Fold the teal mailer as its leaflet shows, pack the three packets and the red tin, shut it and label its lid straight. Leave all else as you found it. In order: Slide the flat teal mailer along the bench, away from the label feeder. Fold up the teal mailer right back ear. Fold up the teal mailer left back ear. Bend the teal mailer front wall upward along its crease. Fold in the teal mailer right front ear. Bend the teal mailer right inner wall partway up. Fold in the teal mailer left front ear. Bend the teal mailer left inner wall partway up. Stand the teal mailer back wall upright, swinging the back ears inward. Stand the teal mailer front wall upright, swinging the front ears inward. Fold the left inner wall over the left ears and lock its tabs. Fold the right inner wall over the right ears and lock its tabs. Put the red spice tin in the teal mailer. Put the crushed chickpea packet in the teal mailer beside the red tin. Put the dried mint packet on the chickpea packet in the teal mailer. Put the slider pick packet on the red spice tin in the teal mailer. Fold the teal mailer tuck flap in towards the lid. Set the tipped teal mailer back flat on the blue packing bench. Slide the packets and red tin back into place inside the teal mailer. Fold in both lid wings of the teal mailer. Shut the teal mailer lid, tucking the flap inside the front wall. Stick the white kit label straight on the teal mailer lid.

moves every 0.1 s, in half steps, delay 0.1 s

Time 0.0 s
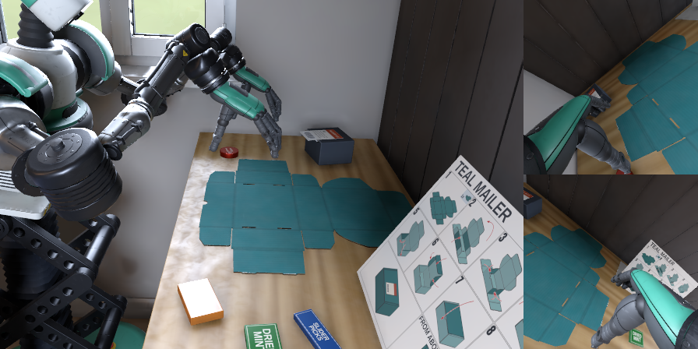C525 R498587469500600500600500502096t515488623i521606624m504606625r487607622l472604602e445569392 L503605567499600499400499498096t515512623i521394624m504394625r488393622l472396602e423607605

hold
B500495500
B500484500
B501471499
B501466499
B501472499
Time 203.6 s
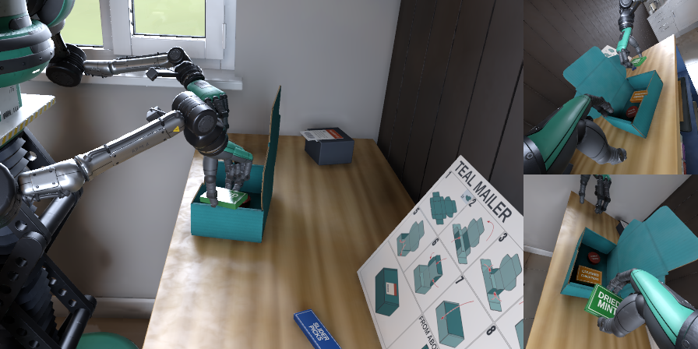C525 R489611463504600498549500587050t515514624i524578625m507580625r490542557l478542551e411581397 L475609543523594474439534571071t515496625i524411625m506411625r490460566l479460559e370581586

R514512596500464500500
R516512597500462500500
R512508577501470498500
R505504539501486498500
R500500508
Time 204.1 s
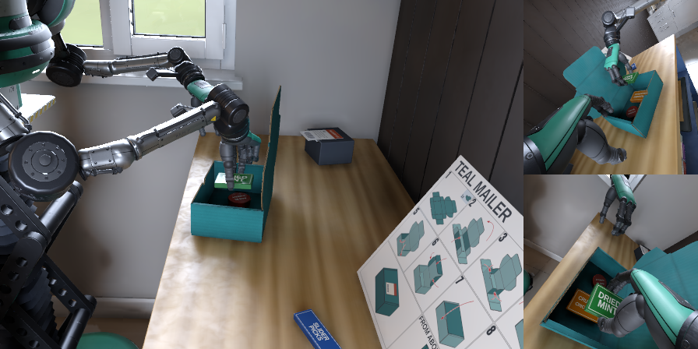C525 R493613489505600499515500599050t515514624i524578625m507580625r490542557l478542551e425578415 L475609543523594474439534571071t515496625i524411625m506411625r490460566l479460559e370581586

hold
hold
hold
R502534501
R502570501
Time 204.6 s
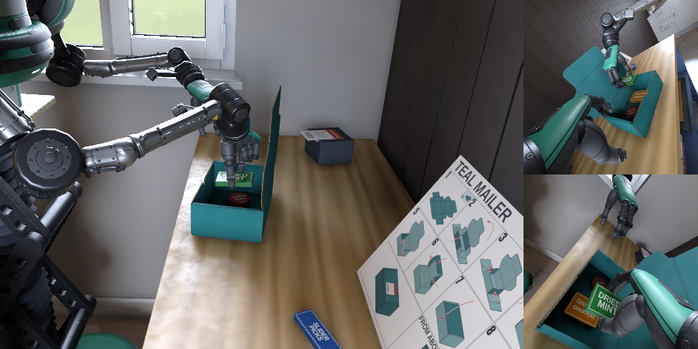C525 R493614490505600499514500599050t515514624i524578625m507580625r490542557l478542551e425578416 L475609543523594474439534571071t515496625i524411625m506411625r490460566l479460559e370581586

R498588499
R499580498
R499562498
R498544499
R499522502
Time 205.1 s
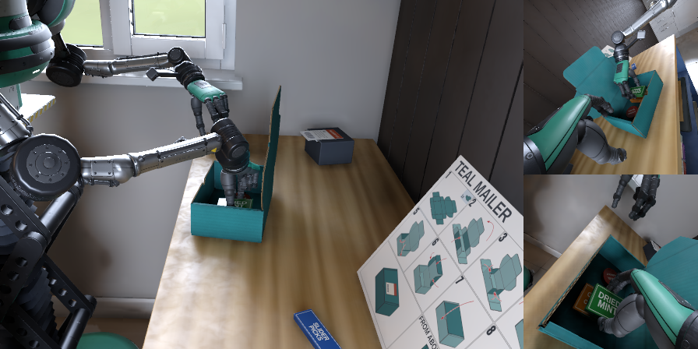C525 R493632490505600499514500599050t515514624i524578625m507580625r490542557l478542551e422581419 L475609543523594474439534571071t515496625i524411625m506411625r490460566l479460559e370581586

hold
hold
Rt502512498m499495499r500501499l500500499
Rt502509499i500495499m499496499
Rt500503500i500498500m500499500r499500500l501500500
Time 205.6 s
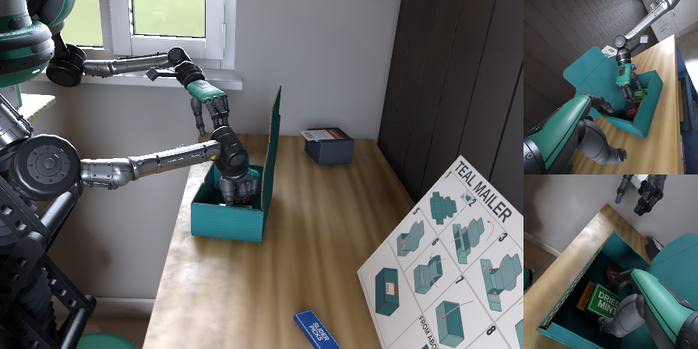C525 R493635491505600499514500599050t515514624i524578625m507579625r490542557l478542551e422581420 L475609543523594474439534571071t515496625i524411625m506411625r490460566l479460559e370581586

Rt499499500i500501500m501501500r500499501l500500501
Rt499499500i500501500m501502500
Rt500498500i500502500m500502500
Rt500498500i500502500m500502500
Rt500495500i500506500m500505500r500500501l501499501
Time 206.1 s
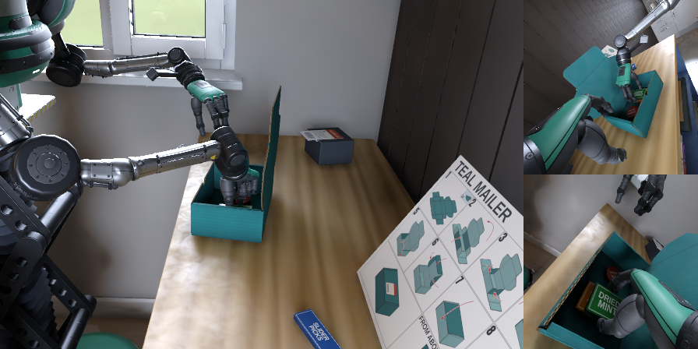C525 R493635491505600499514500599054t515511624i524580625m507582625r490542557l478542552e422581419 L475609543523594474439534571071t515496625i524411625m506411625r490460566l479460559e370581586

Rt500494500i500508500m500506500r500498503l500500503
Rr500498506l501498505
Rr500499505l500499503
Rr500500503l500500503
Rr500500502l500500502
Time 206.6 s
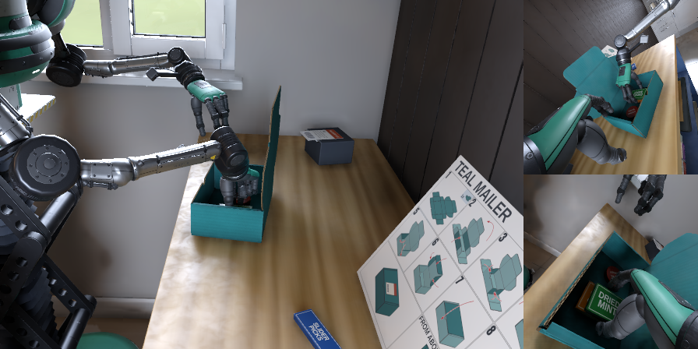C525 R493635491505600499514500599067t515505624i524588625m507588625r490540562l478540556e422581419 L475609543523594474439534571071t515496625i524411625m506411625r490460566l479460559e370581586

Rr500500502
Rr500500502
Rr500500502l501500501
R500494500t500503500i500497500m500497500l501499502 L500500506
R500462500t500505500i500495500m500495500 L499500537
R501426498i500495500 L499498571
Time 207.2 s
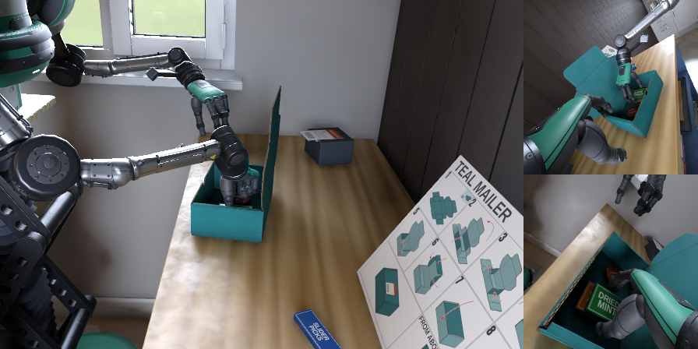C525 R493634491505600499514500599065t515506624i524587625m507586625r490540566l479539559e422581419 L475609544523594474439534571071t515496625i524411625m506411625r490460566l479460559e370581586

R500406500t500504500i500495500m500496500 L499498592
R497408495500502500500t500501500i500499500m500499500 L500498588
R493426467498508499500t500505500i500497500m499497500r500500499l500500499 L501500557
R488448431498516499500t500501500i500499500m500499500r499500500l500501500
R481474404497524497500t500502500i500498500m500498500l500500499
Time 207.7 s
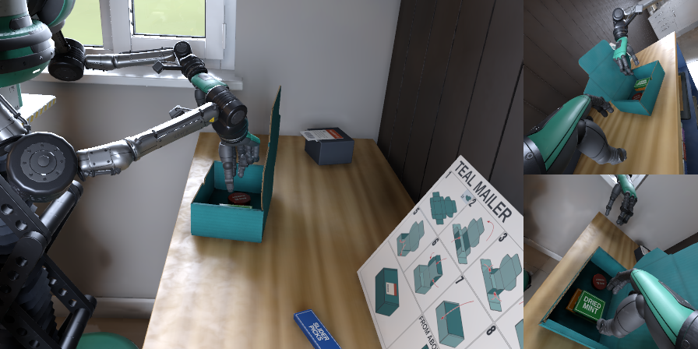C525 R492613486506600498518501598054t515512624i524581625m506581625r490540565l479539559e423578414 L475609563523594474439535571071t515496625i524411625m506411625r490460566l479460559e369578590

R476488392497528497500m500499500r500500501l500500501
R475494390497528497500m499500500 L498498499
R477494390497528497500m500501500
R479496391495528496500e435494432
R483498392495528496500 L500500500
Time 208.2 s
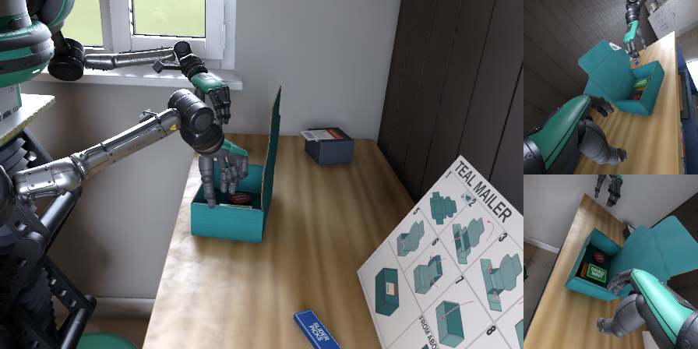C525 R487610458509599494541502591053t515512624i524580625m506581625r490540566l479539560e410579393 L475609562523594474439534571071t515496625i524411625m506411625r490460566l479460559e369578590

R495500392495528496500i500501500
R514506393495530496500
R540514403495532494500
R565522417495530494500
R582526429497530497500
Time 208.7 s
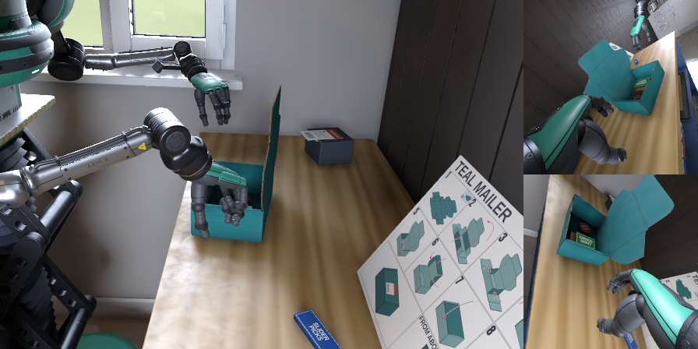C525 R491612431511599488564502577053t515512624i524581625m506581625r490540566l479539560e397576381 L475609562523594474439534571071t515496625i524411625m506411625r490460566l479460559e369578590

R589528435497528497500
R590528440495528494500
R590528440495528494500
R590528438495528494500
R590528438495528494500
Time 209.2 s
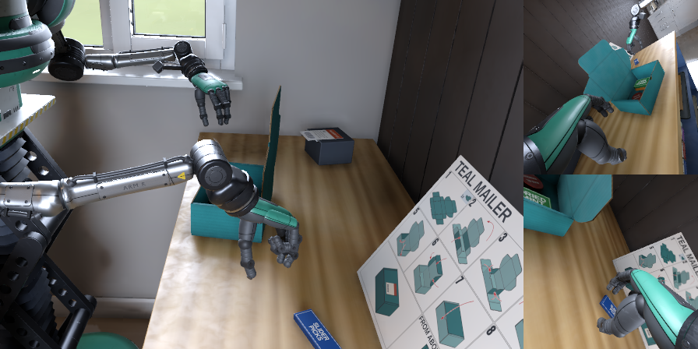C525 R513619414509598483582502557053t515512624i524581625m506581625r490540566l479539560e407576387 L475609562523594474439534571071t515496625i524411625m506411625r490460566l479460559e369578590

R590528440494528492500
R584526444494526492500
R555518464497516495500
R522506488499506498500
hold
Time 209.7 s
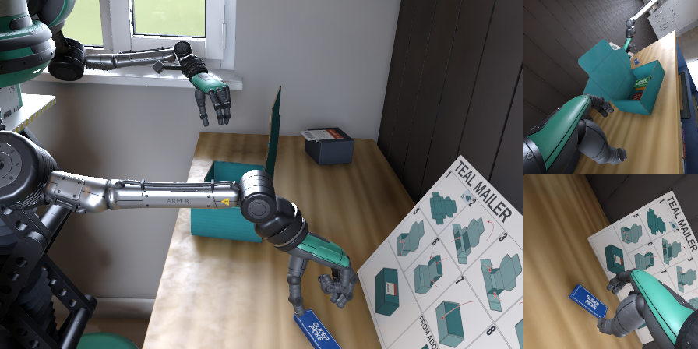C525 R532625401509597479592500540053t515512624i524581625m506581625r490540566l479539560e422572396 L475609562523594474438534571071t515496625i524411625m506411625r490460566l479460559e369578590

hold
hold
hold
R501536502
R503570505
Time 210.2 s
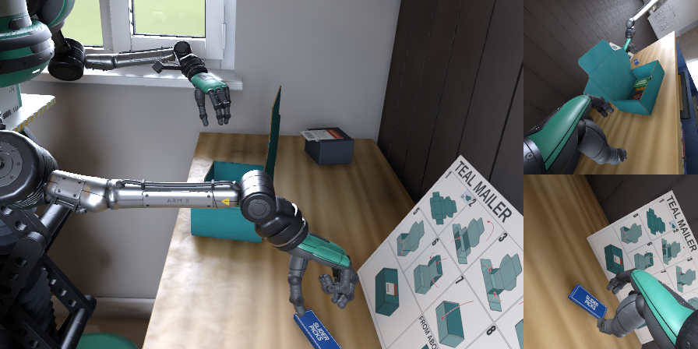C525 R532625401510597478592500540053t515512624i524581625m506581625r490540566l479539560e422572397 L475609562523594474439534571071t515496625i524411625m506411625r490460566l479460559e369578590

R501578504
R501556502
R500532500
hold
hold
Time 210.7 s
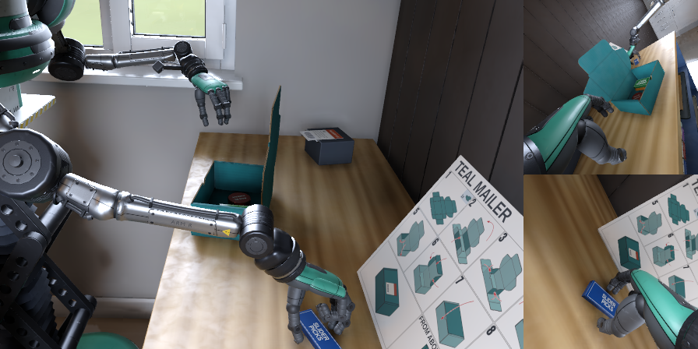C525 R532640402510597478592500540053t515512624i524580625m506581625r490540566l479539560e425572402 L475609562523594474439534571071t515496625i524411625m506411625r490460566l479460559e369578590

hold
Rt500503500i500497500m500497500
Rt500505500i500495500m500495500
Rm500495500
Rt500504500i500495500m500495500
Rt500504500i500495500m500495500
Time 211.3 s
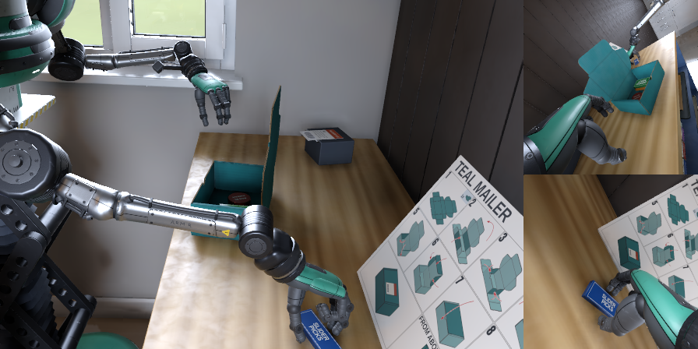C525 R532640402510597478592499540045t515517624i524578625m506577625r490540566l479539560e425572402 L475609562523594474439534571071t515496625i524411625m506411625r490460566l479460559e369578590

Rt500504500i500495500m500495500
Rt500504500i500495500m500495500
Rt500504500i500495500m500495500
Rt500504500i500495500m500495500
Rt500501500i500495500m500498500
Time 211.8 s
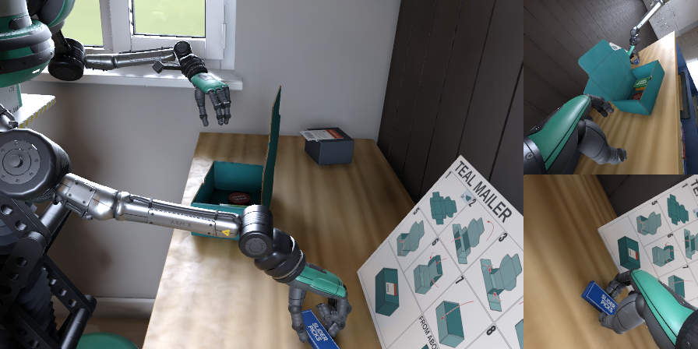C525 R532640402510597478592499540034t515522625i524573625m506570626r490540566l479539560e425572402 L475609562523594474439534571071t515496625i524411625m506411625r490460566l479460559e369578590

Rt500499500i500495500m500500499
Ri500495500
Ri500494500
Ri500494500
Rt500504499i500498499
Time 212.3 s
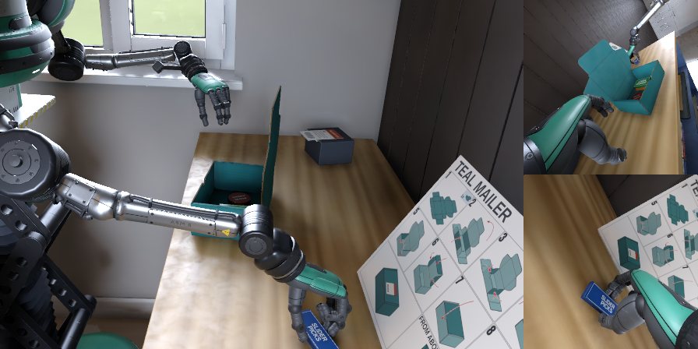C525 R532639402510597478592499540033t515520625i524569626m506569625r490540566l479539560e425572402 L475609562523594474439534571071t515496625i524411625m506411625r490460566l479460559e369578590

Rt500509499i500497499m500498500r500500499l500500499
Rt501513497i499495498m500496499r500500497l501500497
Rt501513498i499493499m500495499
Ri499492498r500500497
Rr500500497l501500497
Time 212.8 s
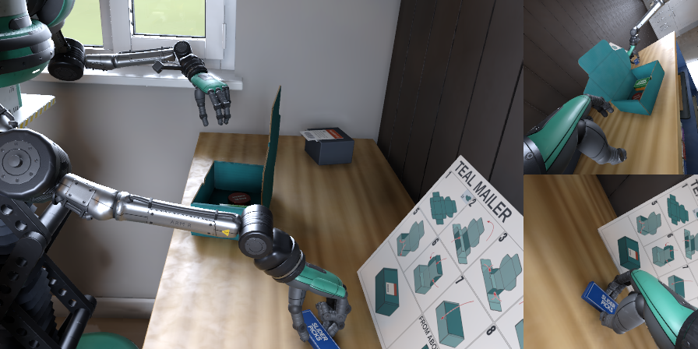C525 R532639402510597478592499540030t515523624i524568626m507569625r490540564l479539557e425572402 L475609562523594474439534571071t515496625i524411625m506411625r490460566l479460559e369578590

Rr500500497
Rr500500497
Rr500500497l500500498
R498496499
R498466499r500501497l500500498
R493432504500498500500t502510498i499494499l500501498
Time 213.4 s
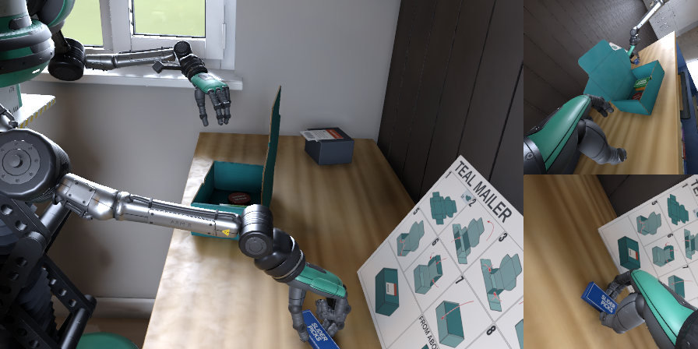C525 R532639402510597478592500540030t515523624i524568625m507568625r491540559l479539554e425573402 L475609562523594474439534571071t515496625i524411625m506411625r490460566l479460559e369578590

R471424520500492500500t502509498m499497499
R444436539499486502500r499501499
R425452552499480502500t501510498m500496499l500501499
R417462558500476500500t501511498i499493498r499501499
R415468560502476501500t501512498i499492498r500502499l500501499
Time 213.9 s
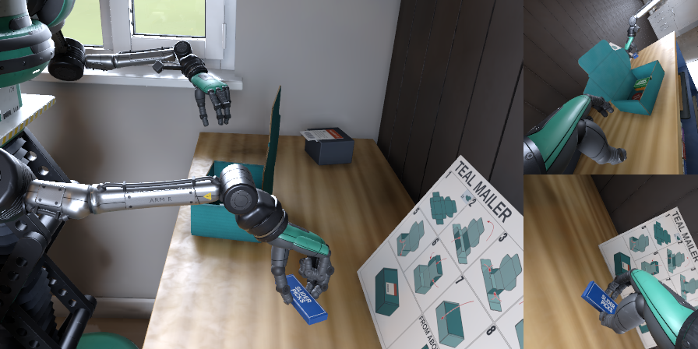C525 R523624408512597478588500548030t516523624i523568626m506568625r490541557l479540552e414576392 L475609562523594474439534571071t515496625i524411625m506411625r490460566l479460559e369578590

R412468561501476502500m500495498
R412468561501476502500
R414470562501476502500
R414470562501476502500
R418470563501474502500
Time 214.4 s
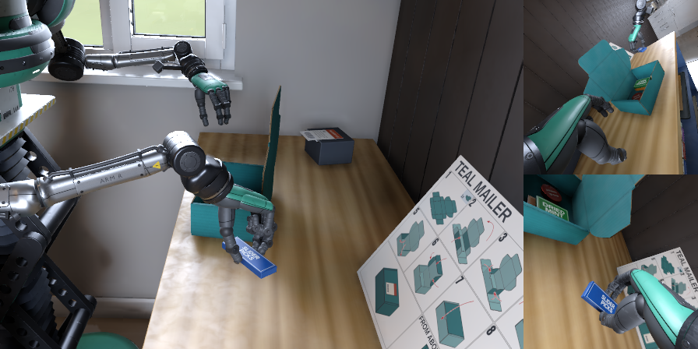C525 R501616424516597481576500565030t515523625i523568626m507568625r490543556l478541551e399577383 L475609562523594474439534571071t515496625i524411625m506411625r490460566l479460559e369578590

R429472575502474501500
R446480586500472500500
R472490598499474502500t501510498i500494499m500497499
R497498604501474502500t500509498
R513504607502476501500t500508498
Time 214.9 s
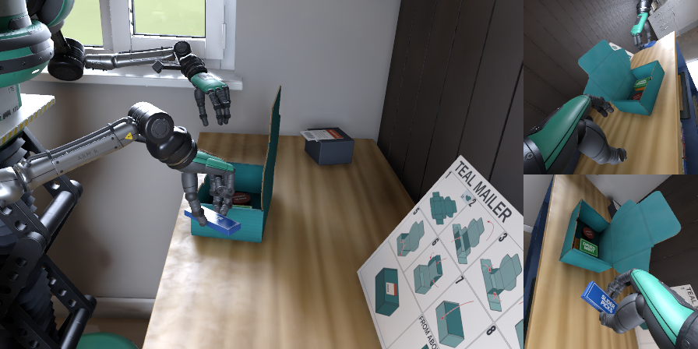C525 R485610444520597485559500581030t515523625i524568626m507568625r490543556l478541551e396578382 L475609562523594474439534571071t515496625i524411625m506411625r490460566l479460559e369578590

R518506606502476501500t500509498
R518504606500476500500t501510498
R518504604500476500500t502512498i499494498m499496499
R518504604500476500500
R518506604502476499500
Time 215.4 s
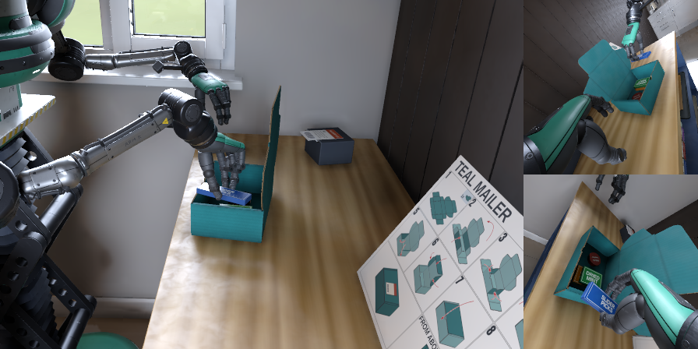C525 R489611472522597490540501592030t515522624i524567626m507568625r490543556l478541551e410582399 L475609562523594474439534571071t515496625i524411625m506411625r490460566l479460559e369578590

R518506604502478499500i499493498
R518506604502478499500
R518504604500476500500
R516504597500478500500
R510502562501486498500
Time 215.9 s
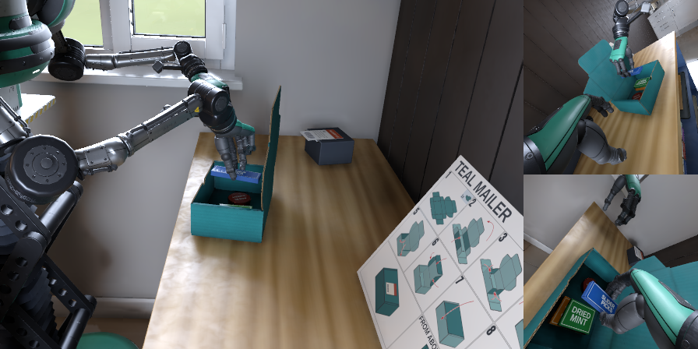C525 R494613499523597495519501598030t515523624i524568625m506568625r490543556l478541551e423580418 L475609562523594474439534571071t515496625i524411625m506411625r490460566l479460559e369578590

R503500524
R500500500
Rt501508499i499495499m500497499
hold
hold
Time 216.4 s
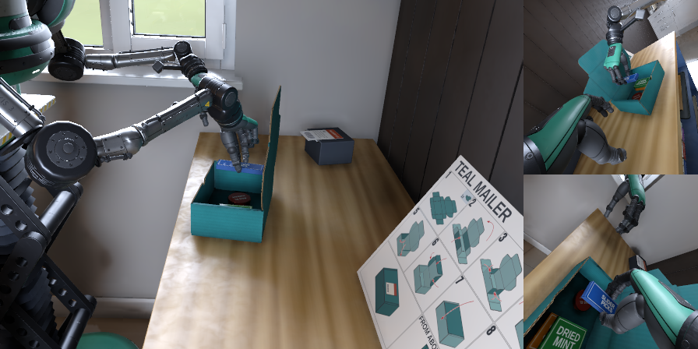C525 R495613507524597496513500599030t515523624i524568625m506568625r490543556l478541551e426578425 L475609562523594474439534571071t515496625i524411625m506411625r490460566l479460559e369578590

R499536502
R498570501
R496588501
R498580499t501510498i499494499m500496499
R498566499t501509498m500497499
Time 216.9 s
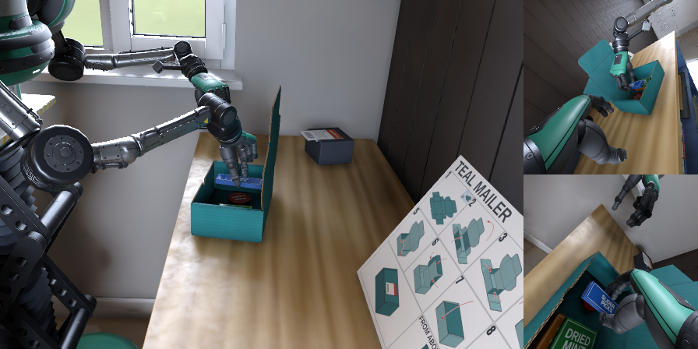C525 R495625508524597496513500599030t515522625i524568625m506568625r490543556l478541551e424580426 L475609562523594474439534571071t515496625i524411625m506411625r490460566l479460559e369578590

R500544500t501510498m500496499
R500522500t501509499m500497499
hold
Rt501509498
Rt501511498m500497499
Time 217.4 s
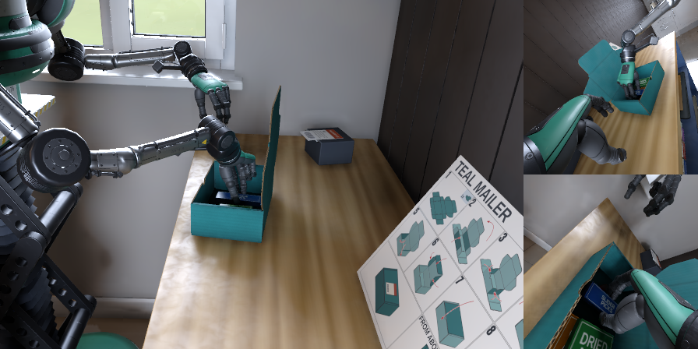C525 R495635508524597497513500599030t515522625i523567626m506568625r490543556l478541551e422582428 L475609562523594474439534571071t515496625i524411625m506411625r490460566l479460559e369578590

Rt501509498i500496499
Rt500503500i500499500m500499500
Rt500499500i500501500m500501500
Rt500499500i500502500m500502500
Rt500498500i500503500m500502500
Rt500498500i500504500m500503500
Rt500495500i500509500m500506500r500499501l500499501
